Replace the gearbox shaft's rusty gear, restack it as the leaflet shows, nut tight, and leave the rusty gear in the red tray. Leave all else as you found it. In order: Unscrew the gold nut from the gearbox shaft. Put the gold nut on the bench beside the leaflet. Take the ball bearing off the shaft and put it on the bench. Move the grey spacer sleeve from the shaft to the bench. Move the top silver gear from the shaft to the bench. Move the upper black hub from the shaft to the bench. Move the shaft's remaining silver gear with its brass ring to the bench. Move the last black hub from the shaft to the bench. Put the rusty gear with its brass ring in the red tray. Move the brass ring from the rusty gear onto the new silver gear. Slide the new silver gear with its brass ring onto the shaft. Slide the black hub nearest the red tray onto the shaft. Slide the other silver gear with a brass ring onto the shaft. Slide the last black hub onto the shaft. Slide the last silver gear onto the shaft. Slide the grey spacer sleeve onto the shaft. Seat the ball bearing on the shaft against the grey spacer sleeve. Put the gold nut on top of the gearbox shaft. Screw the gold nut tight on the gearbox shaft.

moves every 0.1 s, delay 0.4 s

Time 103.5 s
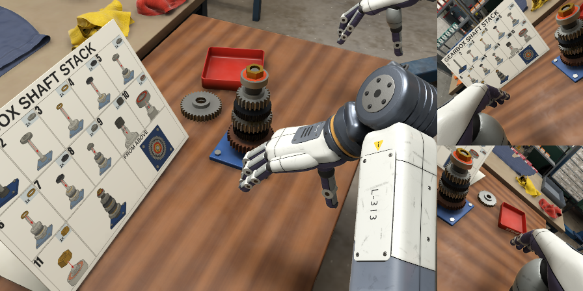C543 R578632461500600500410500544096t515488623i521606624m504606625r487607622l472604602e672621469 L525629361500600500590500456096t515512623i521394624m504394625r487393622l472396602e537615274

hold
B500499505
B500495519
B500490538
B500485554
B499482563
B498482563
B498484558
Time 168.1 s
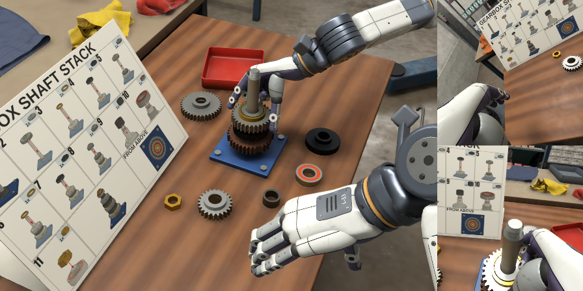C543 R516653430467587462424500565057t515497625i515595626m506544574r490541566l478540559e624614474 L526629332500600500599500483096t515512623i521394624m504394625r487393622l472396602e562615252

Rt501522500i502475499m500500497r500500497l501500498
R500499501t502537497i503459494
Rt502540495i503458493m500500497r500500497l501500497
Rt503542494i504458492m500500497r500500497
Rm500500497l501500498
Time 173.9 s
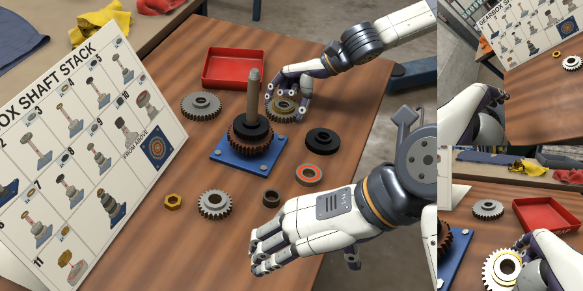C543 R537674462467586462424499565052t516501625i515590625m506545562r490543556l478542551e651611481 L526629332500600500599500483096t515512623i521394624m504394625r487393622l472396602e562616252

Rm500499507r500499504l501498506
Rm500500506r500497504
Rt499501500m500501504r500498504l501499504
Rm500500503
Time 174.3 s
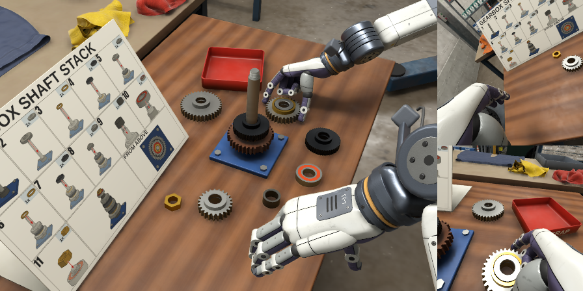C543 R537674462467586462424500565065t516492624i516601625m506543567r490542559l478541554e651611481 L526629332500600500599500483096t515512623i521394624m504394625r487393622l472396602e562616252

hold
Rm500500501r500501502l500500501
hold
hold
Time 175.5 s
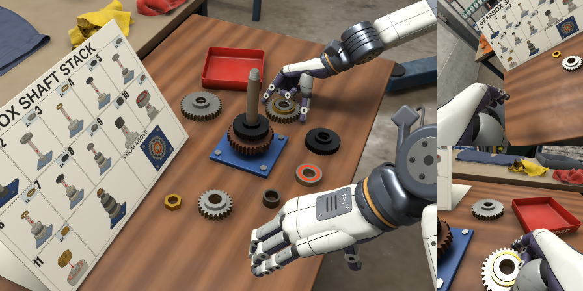C543 R538674462467587462424500565064t515493624i515601625m506543574r490540566l478539560e651611481 L526629332500600500599500483096t515512623i521394624m504394625r487393622l472396602e562616252

R494476491t501530502i501471503m500500497r500500497l501500497
R487476481t500498499i499502499m500500501r500499500l501500500
R479476469t500498499i500503499m500500501r500500501l500500501
R473475461t500509499i500491500m500500498r500501498l500501499
R471476456t500497499i500503499m500500501r500500501l500500501
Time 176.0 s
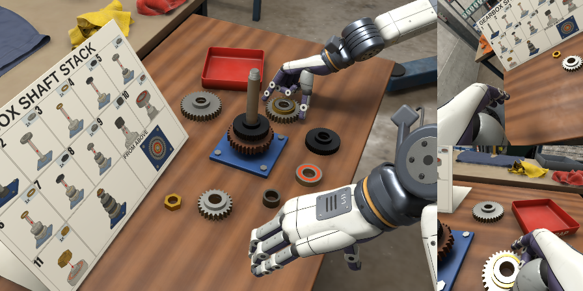C543 R537668461467587462424500565041t515508627i516585628m506544572r490540565l479539558e651609481 L526629332500600500599500483096t515512623i521394624m504394625r487393622l472396602e562616252

R470478455t500488498i500511497
R471482457r500500502
R474488462
R482500473
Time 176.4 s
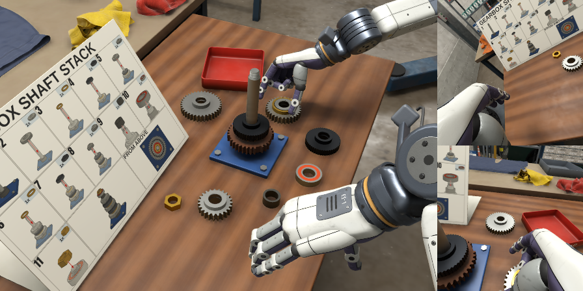C543 R529660449467586462424500565035t515513626i516581628m506543572r490541564l479540558e640612480 L526629332500600500599500483096t515512623i521394624m504394625r487393622l472396602e562616252

R490510484i500501500
R496516494
R499515498
R500510500
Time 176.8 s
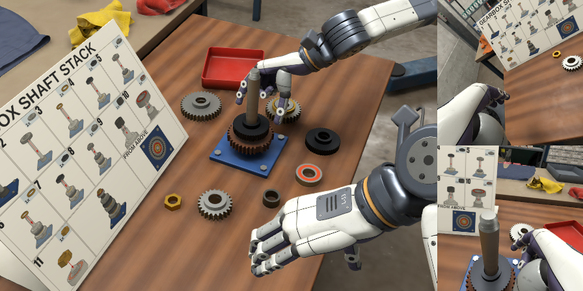C543 R518654433467587462424500565058t515497624i515596625m506543574r490540566l479539560e625615475 L526629332500600500599500483096t515512623i521394624m504394625r487393622l472396602e562616252

hold
hold
Rt500506500i500492500
Rt500512500i500486500
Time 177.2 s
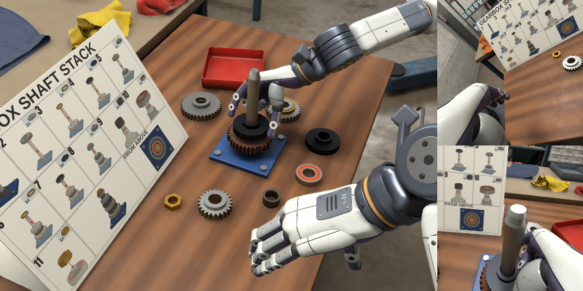C543 R516659430467587462424500565058t515497624i515597625m506543575r490540566l479539560e624617474 L526629332500600500599500483096t515512623i521394624m504394625r487393622l472396602e562616252

Rt500512500i500487500
Rt500511500i500494500
Rt500507500i500491500m500500499
Rt501521499i501477498m500500497r500500497l500500498
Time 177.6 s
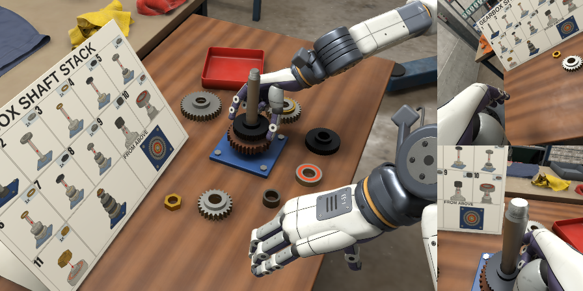C543 R516660430467587462424500565046t515504624i515588625m506543575r490540566l479539560e624617474 L526629332500600500599500483096t515512623i521394624m504394625r487393622l472396602e562616252

Rt502535495i503464494l501500497
Rt503539493i504461492m500500497r500500497
Rt503540492i504461491m500500497r500500497l501501497
Rm500500497r500500497
Rm500500497r500500497l500500498
Rm500500497r500500497l500500498
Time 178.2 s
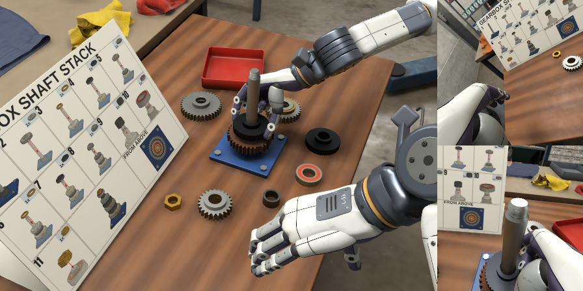C543 R516660430467587462424500565044t515506624i515585625m506543571r490540563l479539557e624617474 L526629332500600500599500483096t515512623i521394624m504394625r487393622l472396602e562616252

hold
Rm500500497r500501497l500501498
R500498500
R500493500
R500487500t502539493m500501498r500501499l500501499
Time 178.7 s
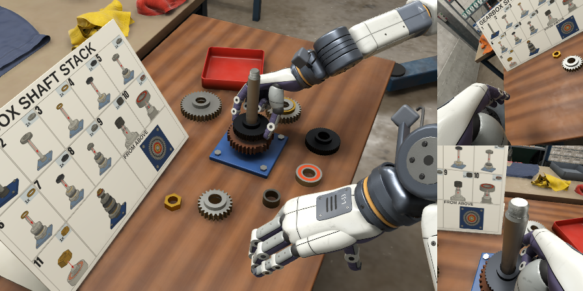C543 R516660430467587462424500565043t515506624i515586625m506544566r490540559l479540553e624617474 L526629332500600500599500483096t515512623i521394624m504394625r487393622l472396602e562616252

R500481500
R501472500
R501464501t506540492m500501499r499501499l500501499
R501461501e499484502
R501460501e499483502
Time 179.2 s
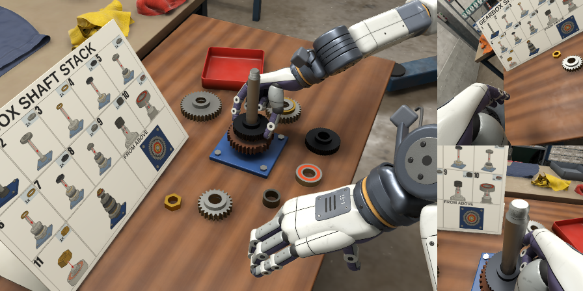C543 R516659430468587462424500565044t513506624i514585625m506544564r490542557l478541552e624616474 L526630332500600500599500483096t515512623i521394624m504394625r487393622l472396602e562616252

R502456502
R502456502
R502457501
R502460501
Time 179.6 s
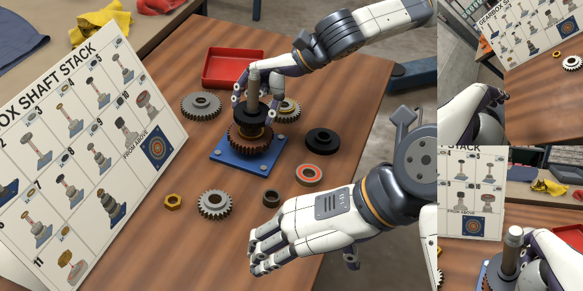C543 R516646430468587462424500565044t512506624i514585625m506545562r490542556l478542551e623612474 L526629332500600500599500483096t515512623i521394624m504394625r487393622l472396602e562615252

R502463501
R501465501t503540492r500501500
R503468504500501500500
R507476510
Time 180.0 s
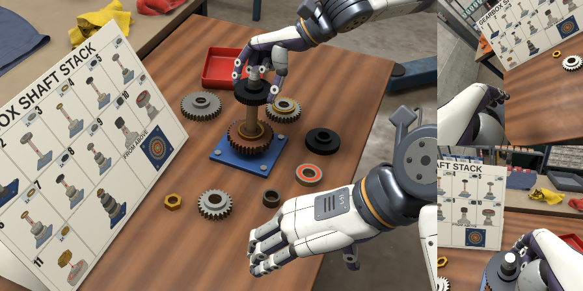C543 R516633430467587462424500565044t513506624i515585625m506545562r490542556l478542551e622607474 L526630332500600500599500483096t515512623i521394624m504394625r487393622l472396602e562615252

R512492520500502499500
R517505533500504500500
R522515542500505500500
R525520548500505500500
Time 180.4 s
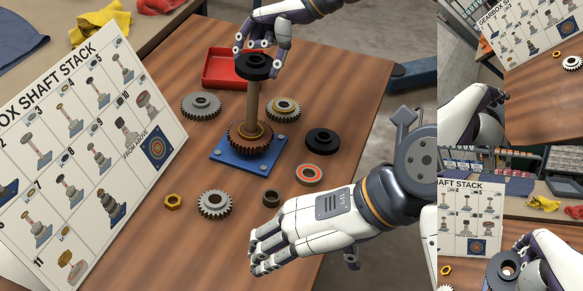C543 R517621432467586462425500566044t512506624i515585625m506545562r490543556l478542551e621603474 L526629332500600500599500483096t515512623i521394624m504394625r487393622l472396602e562615252

R526524548500505500500
R525527546500505500500t506539493
R524530546500505500500
R523531545500505500500
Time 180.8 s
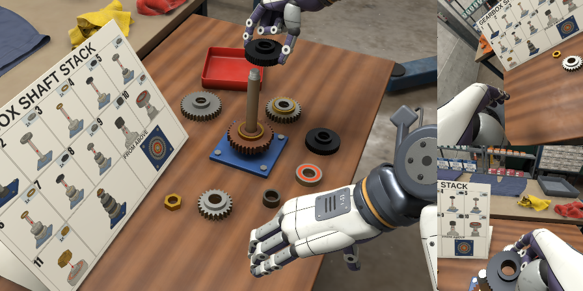C543 R523623445465587464428500570044t512506624i515585625m506545562r490543556l478542551e634604479 L526630332500600500599500483096t515512623i521394624m504394625r487393622l472396602e562615252

R523533544500505500500
R523535543500505500500
R522537542500505500500
R520538539500505500500
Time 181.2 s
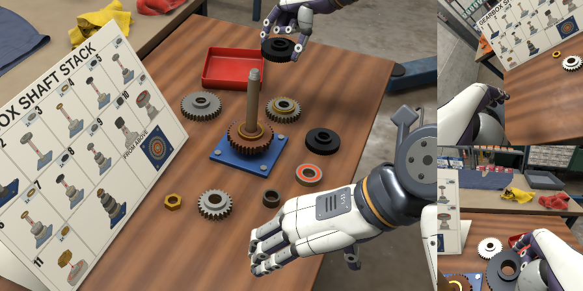C543 R534637466462586467434500575044t513506624i515585625m506545562r490543556l478542551e650604482 L526629332500600500599500483096t515512623i521394624m504394625r487393622l472396602e562615252

R519542535500505500500
R517545530500505500500
R512543522501505500500
R507537511
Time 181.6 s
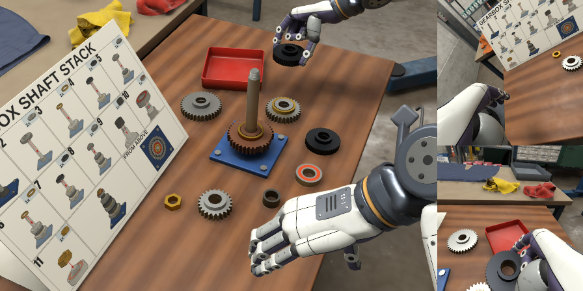C543 R542652482460586469439500579044t513506624i515585625m506545562r490543556l478542551e660603482 L526629332500600500599500483096t515512623i521394624m504394625r487393622l472396602e562615252

R502526502
R501517500
R500507500
R501502500
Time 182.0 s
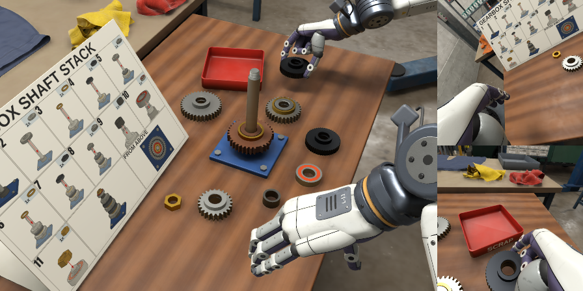C543 R547667491459586472443500582044t513506624i515585625m506545562r490543556l478542551e661605482 L526629332500600500599500483096t515512623i521394624m504394625r487393622l472396602e562615252

hold
hold
R500498500
Rt502540492
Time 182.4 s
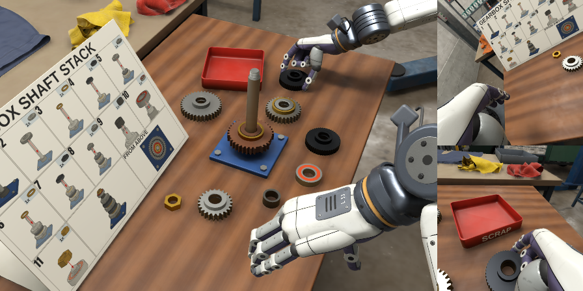C543 R547674492458586472444500583044t514506624i515585625m506545562r490543556l478542551e660606482 L526629332500600500599500483096t515512623i521394624m504394625r487393622l472396602e562615252

hold
hold
R500500500t502534495i504466494
Rt501514499i501485499
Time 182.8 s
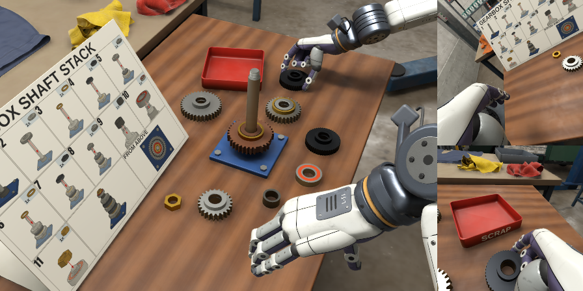C543 R547674491459587472444500583044t514506624i515585625m506545562r490543556l478542551e660606482 L526629332500600500599500483096t515512623i521394624m504394625r487393622l472396602e562615252

Rt500499500i499501500
Rt500497500i499503500
Rt500495500i500504500
Rt500488500i501511500m500499504r500498503l500498503
Rt501491500m500498507r500497504l500499503
